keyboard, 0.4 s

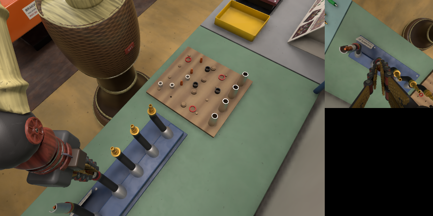R -210 513 81, 0 100 0, 3 0 100, 7. Camera 711, -4 90 44, 100 5 0

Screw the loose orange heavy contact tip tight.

> w1 e47 x7
